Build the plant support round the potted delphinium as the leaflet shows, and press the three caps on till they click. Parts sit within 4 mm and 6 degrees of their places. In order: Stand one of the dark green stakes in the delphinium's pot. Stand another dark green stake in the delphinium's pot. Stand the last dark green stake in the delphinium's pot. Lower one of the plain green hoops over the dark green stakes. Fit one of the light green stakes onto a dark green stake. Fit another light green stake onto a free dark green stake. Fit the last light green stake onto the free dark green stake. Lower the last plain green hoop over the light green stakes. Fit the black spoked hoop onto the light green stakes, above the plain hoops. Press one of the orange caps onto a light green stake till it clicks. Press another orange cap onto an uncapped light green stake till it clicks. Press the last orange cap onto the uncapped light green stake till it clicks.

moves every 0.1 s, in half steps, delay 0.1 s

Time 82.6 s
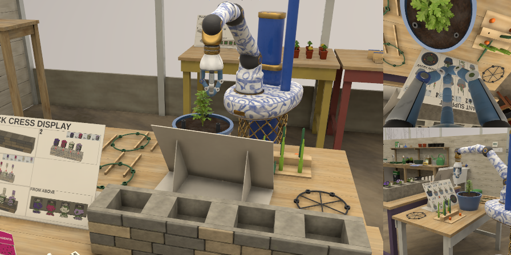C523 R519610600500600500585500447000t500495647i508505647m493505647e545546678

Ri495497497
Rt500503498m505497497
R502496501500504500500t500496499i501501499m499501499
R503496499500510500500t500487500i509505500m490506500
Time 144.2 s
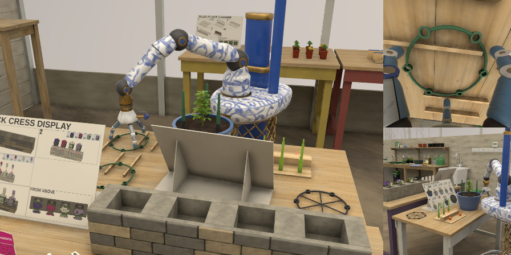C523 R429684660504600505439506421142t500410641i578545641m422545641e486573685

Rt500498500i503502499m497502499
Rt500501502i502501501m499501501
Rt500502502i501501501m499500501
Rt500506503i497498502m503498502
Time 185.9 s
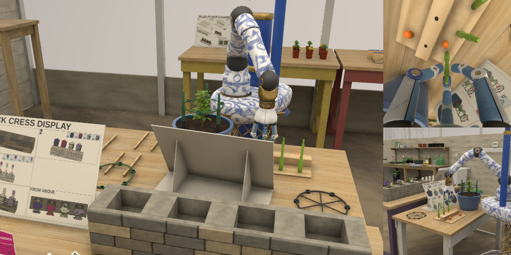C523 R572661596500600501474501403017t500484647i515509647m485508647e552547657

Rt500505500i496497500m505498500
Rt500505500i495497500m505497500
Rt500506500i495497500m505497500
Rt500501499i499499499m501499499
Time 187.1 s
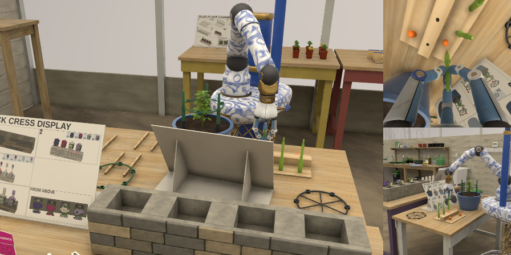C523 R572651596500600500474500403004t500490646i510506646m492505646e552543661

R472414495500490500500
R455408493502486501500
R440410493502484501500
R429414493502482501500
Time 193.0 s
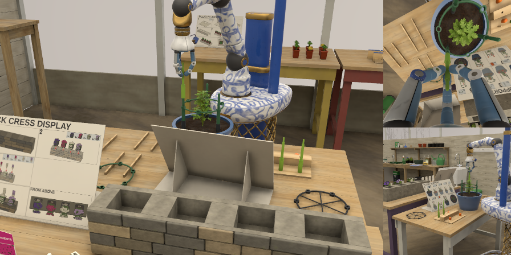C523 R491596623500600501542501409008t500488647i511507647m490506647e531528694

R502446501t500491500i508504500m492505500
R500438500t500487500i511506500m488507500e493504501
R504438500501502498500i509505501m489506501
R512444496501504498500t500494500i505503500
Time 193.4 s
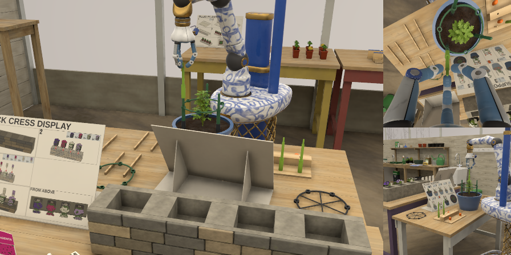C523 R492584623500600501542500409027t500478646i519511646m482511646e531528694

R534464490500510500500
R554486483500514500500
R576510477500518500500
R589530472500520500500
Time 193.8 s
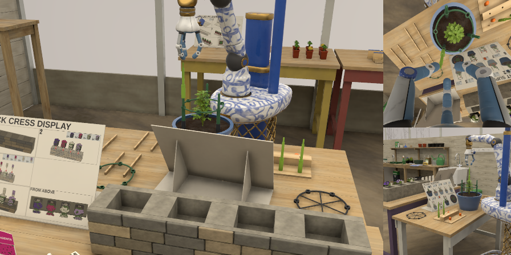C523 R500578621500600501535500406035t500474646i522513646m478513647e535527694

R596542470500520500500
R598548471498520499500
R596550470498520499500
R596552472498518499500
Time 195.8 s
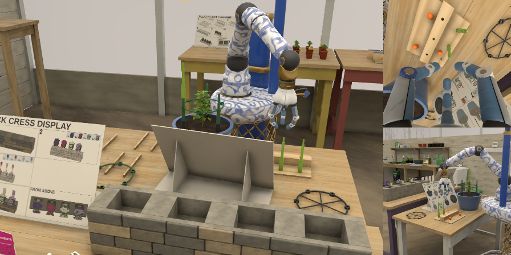C523 R589641593499600501475501403035t500474646i522513646m478513647e558544660

R500520500
R498508499
hold
hold
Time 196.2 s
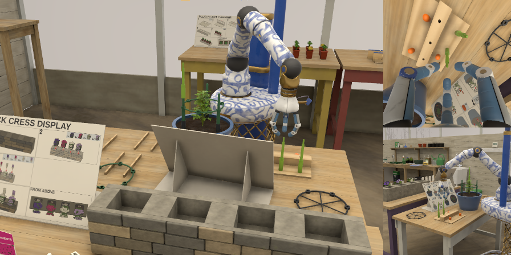C523 R591647592500600500474500403035t500474646i522513646m478513647e559547657

hold
R500516500t500504500i496498500m504497500
R500536500
R501554498t500504500m505497500
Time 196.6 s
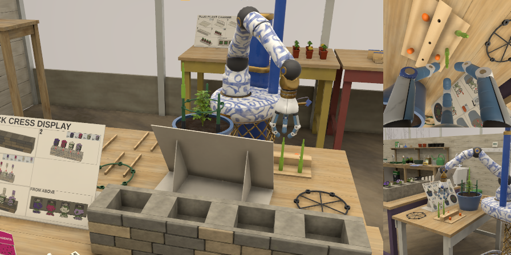C523 R590649592500600500474500403032t500476646i521512646m479512647e559547657

R500562500t500504500i496498500m505498500
R500558500t500504500i496498500m505498500
R500544500t500504500i496498500m505497500
R500524500t500504500i496498500m505497500
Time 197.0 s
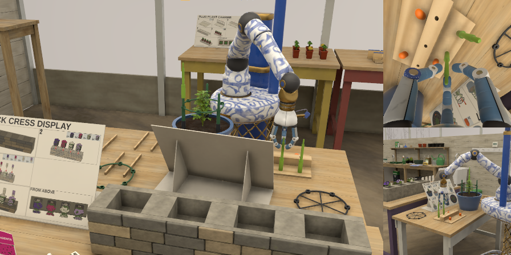C523 R590662592500600501474501403020t500482646i516509646m485509647e561553652

Rt500504500i496498500m505497500
Rt500504500i496498500m505497499
Rt500504500i496498500m505497499
Rt500504500i496497500m505497500
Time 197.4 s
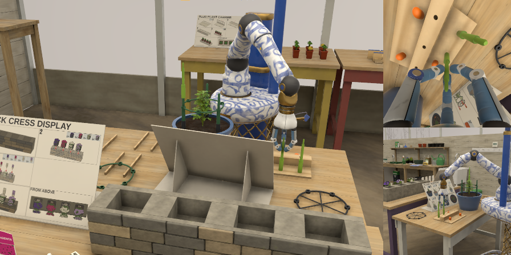C523 R590664592500600500474500403009t500487646i512507647m491505646e561554652

Rt500504500i496497500
R500496500t500501499i499499499m501499499
R500484500t500505497i493496495m507496495
R500470500t500510494i487493491m513492490
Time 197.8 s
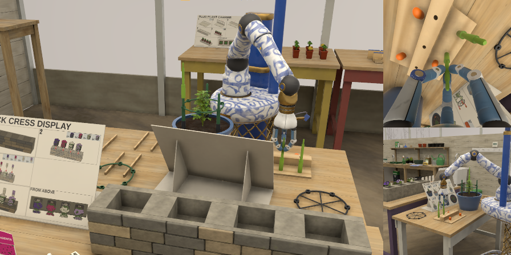C523 R591662592500600500474500403006t500488646i511506647m492505647e560553652

R499458502t500513493i484491490m516491489
R497452501
R494442504m514492491e485474522
R487432510500502500500
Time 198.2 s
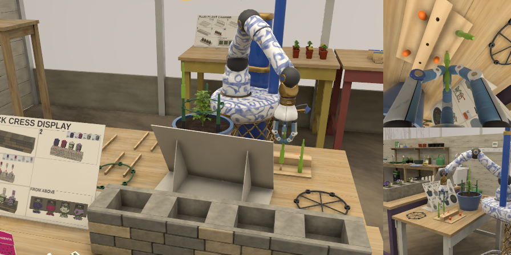C523 R590652592500600500474500403004t500489646i510506646m493504646e559548656

R475420520
R462414530
R450414538501502498500
R441418543
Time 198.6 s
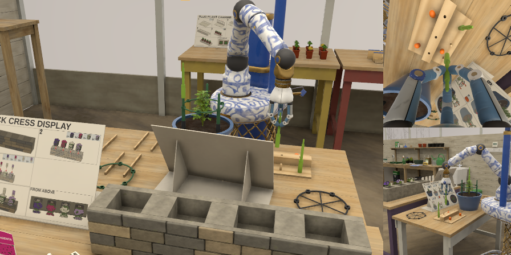C523 R584637597500600499473499404004t500489646i510506646m493504646e556541664

R438422546502502501500
R435426547
R432430550504502502500
R429432551504504502500
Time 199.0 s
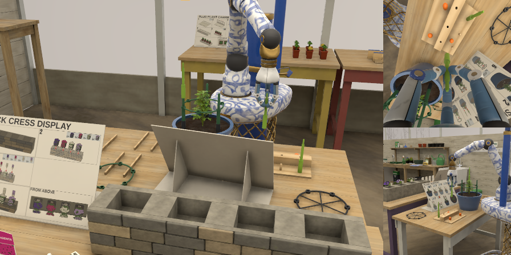C523 R569619608500600499472499404004t500489646i510506646m493504646e551528683

R429434551502504501500
R429436551
R429436553502502501500
R427436552
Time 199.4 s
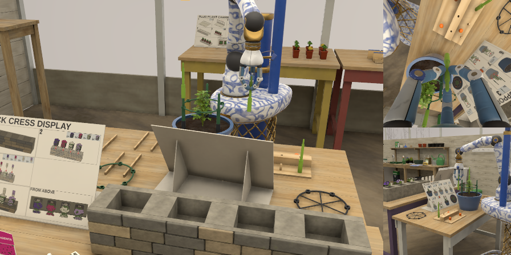C523 R555605619500600499470499405004t500489646i510506646m493504646e552523699

R426438554502502501500
R423442555
R423442555502504501500
R423444555
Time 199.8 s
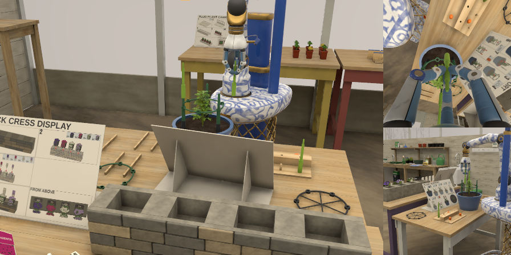C523 R539592630500600499468499405004t500489646i510506646m493504646e556521711

R423446555
R423450557504502502500
R424458553
R430470549502504501500m514491491
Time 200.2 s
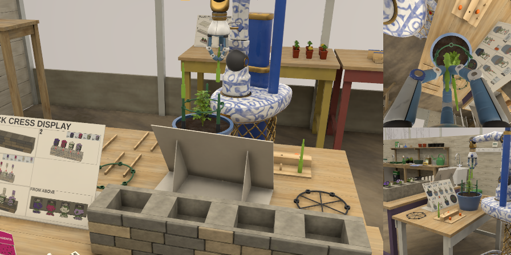C523 R524582642500600500467500406004t500489646i510506646m493504646e558520716

R442490541
R457508530
R473524517
R488528508
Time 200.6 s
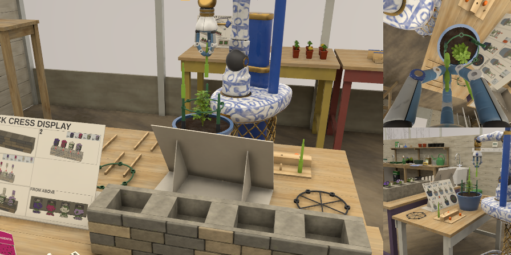C523 R514583649500600500466500406004t500489646i510506646m493504646e559520718

R497518503
R500506500
hold
hold
R500500500
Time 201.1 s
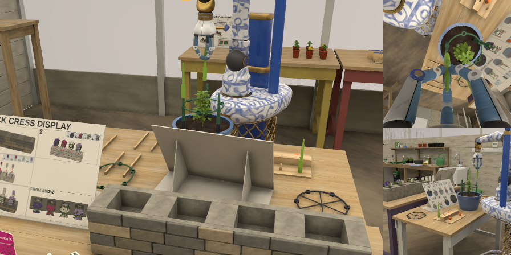C523 R514585649500600500466500406004t500489646i510506646m493504646e559520718

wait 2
R506502502
R509506504501500498500
R514510503
R512512503501500498500
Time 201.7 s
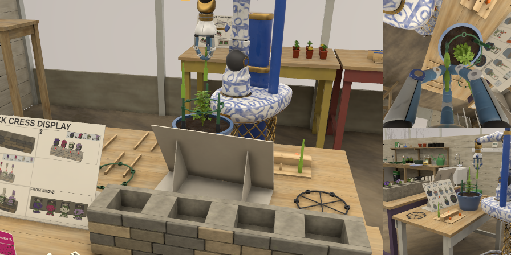C523 R515586650501600500466501406004t500489646i510506646m493504646e559520719

R506510502
R500508500
R498508499
R498508499
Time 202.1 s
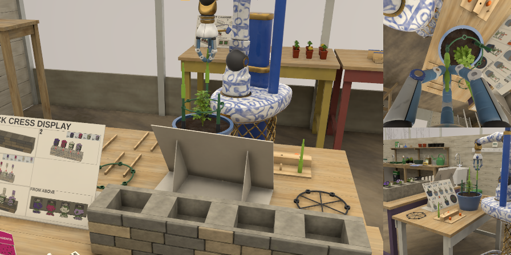C523 R516588650501600501466501406004t500489646i510506646m493504646e559520719

R499508502
R499508502
hold
R500502500
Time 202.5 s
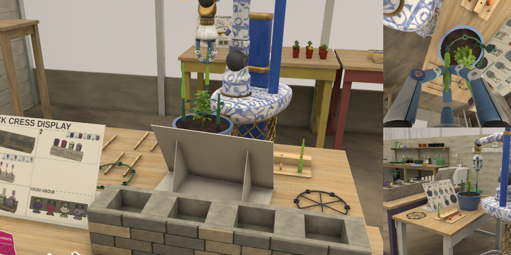C523 R516590650501600501466501406004t500489646i510506646m493504646e559520719

hold
hold
R500510500
R500520500i486491491m513490490
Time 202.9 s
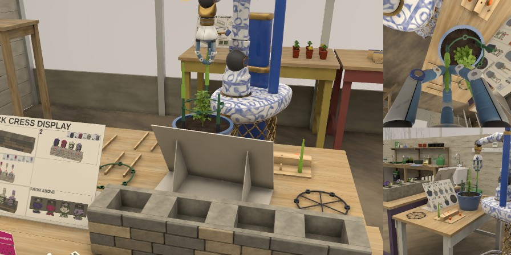C523 R516591650501600501466501406004t500489646i510506646m493504646e559520719

R500524500
R500522500
R500518500
R500512500
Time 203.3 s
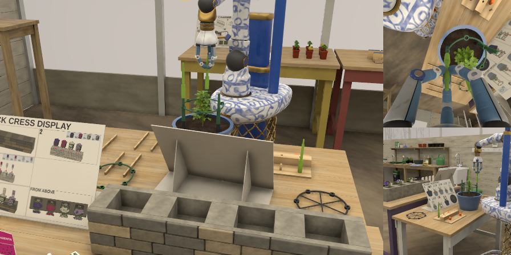C523 R516596650501600501466501406004t500489646i510505646m493504645e559520718

R500506500
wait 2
Rt500506497i493496496m507495496
R500498500t500499500i499500500m501500500
Ri501500500m499500500
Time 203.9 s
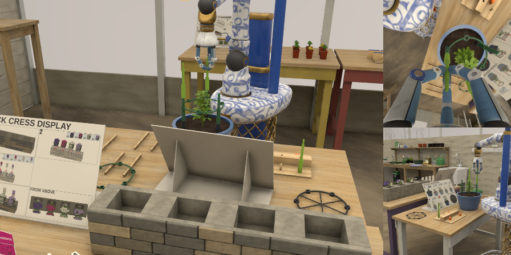C523 R516596650501600501466501406004t500488646i510505646m493504646e559520718

R500496500t500499500i501501500m499501500
R500482500t500498499i502501499m498501499
R500464500i502501499m498501499
R500448500t500491500i508504500m490506500
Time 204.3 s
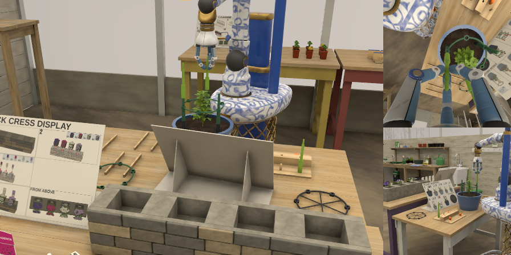C523 R516594650501600501466501406009t500486646i512507646m491505646e559520718

R500438500t500489501i510506501m487508501
R503434499500498500500
R506438496500496500500
R520456489500492500500
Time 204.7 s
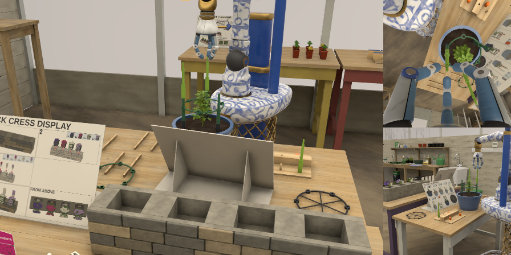C523 R517583650501600500466501406030t500476646i520511646m480511646e560520719

R535478478501488498500i501501500
R553504465501484498500
R566524456500482500500
R577538449500484500500
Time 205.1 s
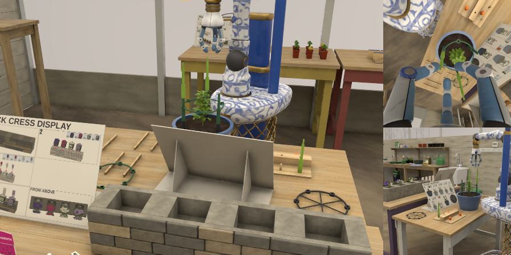C523 R525578644501600501476501403035t500474646i522513646m478513646e559520717

R583546445500486500500
R583552445498486499500
R581554445498486499500
R580556446498486499500
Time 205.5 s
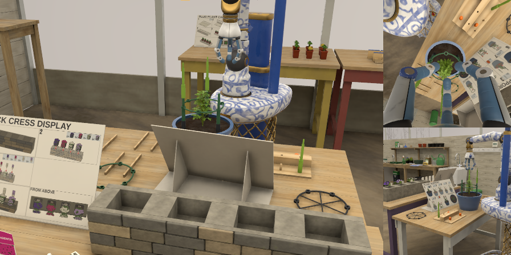C523 R540587634501600501485501401035t500474646i522513646m478513646e557520713

R580558446498488499500
R582558447498488499500
R582558447498488499500
R580558446498488499500
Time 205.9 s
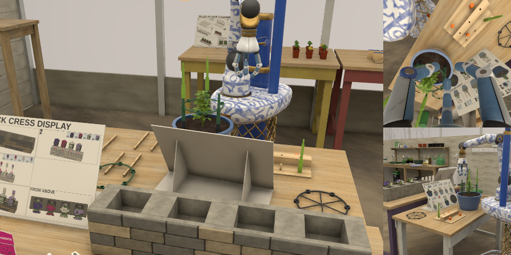C523 R559600621500600501495501400035t500474646i522513646m478513646e553523699

R578560446498488499500
R580560446499488497500
R580560446497488497500
R578562446496488498500
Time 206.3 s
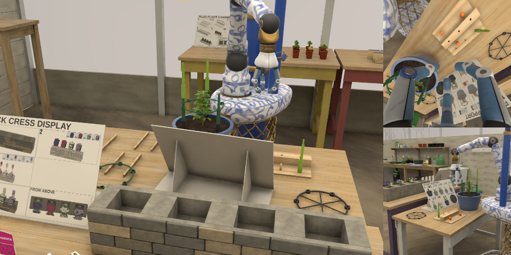C523 R576613610500600502504502400035t500474646i522513646m478513646e553529682

R578562446498488499500
R578564446498488499500e520552420
R578566447496486498500
R574568450496486498500
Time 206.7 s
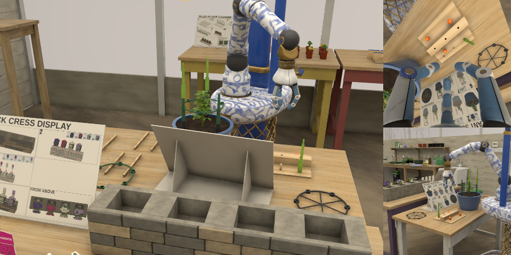C523 R593626598500600502513502401035t500474646i522513646m478513646e558540665

R572568452498486499500
R560568460498486499500
R543564468498486499500
R523552481
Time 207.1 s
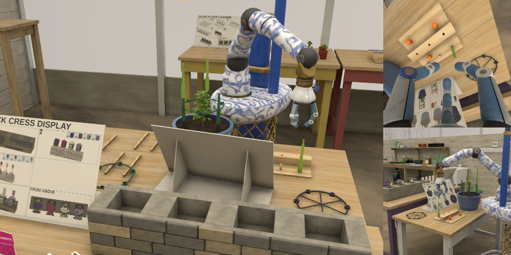C523 R605639590500600502522502403035t500474646i522513646m478513646e564550655

R510540491
R502522496
hold
hold
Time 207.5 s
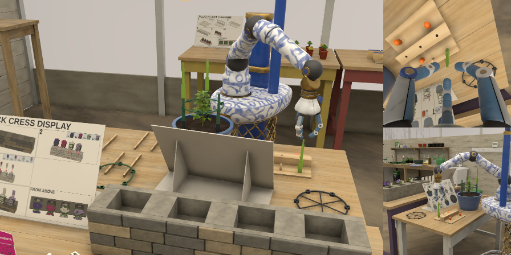C523 R609647588500600501526501403035t500474646i522513646m478513646e567555651

hold
hold
R500516500t500502500i498499500m502499500
R498536499t500505500i496498500m504498500
R498552499
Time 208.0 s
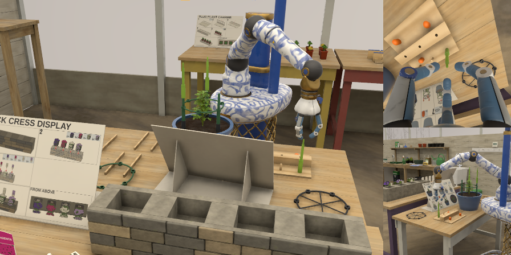C523 R609649587501600501526501403035t500475646i522513646m478513646e567556651

R500560500t500505500i496498500m504498500
R500554500t500505500i496497500m504497500
R500544500t500505500i496497500m504497500
R500524500t500505500i496497500m504497500
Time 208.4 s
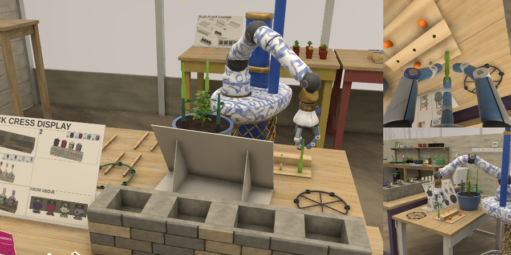C523 R609660587500600501526501403024t500481646i518510647m483510646e568560647

Rt500505500i496498500m504498500
Rt500505500i496498500m504498500
Rt500505500i496498500m504498500
Rt500505500i496497500m504498500
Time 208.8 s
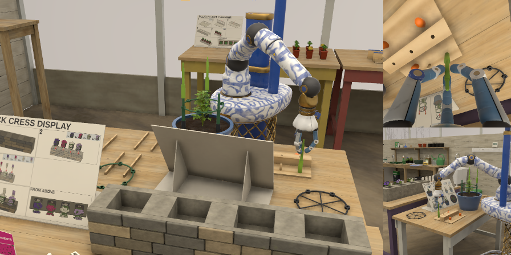C523 R609663587500600501526501403011t500488647i513507647m487507647e568562647

Rt500505500i495497500m504497500
R499496502t500499500i500500499m505497500
R499484502t500503498i496497497m503498498
R500470500t500508495i490494493m509495494
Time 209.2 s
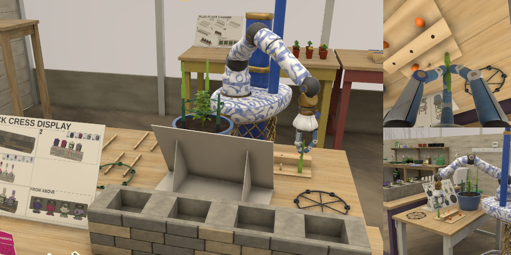C523 R609663587500600501526501403007t500490648i511507648m490506648e568562647

R500458500t500512494i486492492m511494492
R497450501i487493493
R495438502t500510496
R490426504t500509496i488492494
